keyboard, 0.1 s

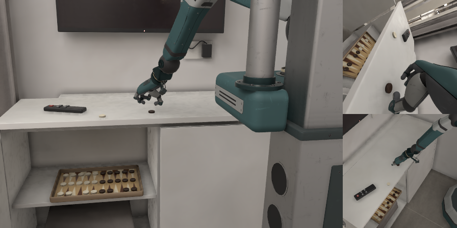R -82 329 1347, 17 86 48, -94 0 33, 24, tips 16 19 106, 16 74 107, 6 44 74. Camera 1091, 0 26 96, 100 -1 0

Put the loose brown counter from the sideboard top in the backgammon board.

> d2 w1
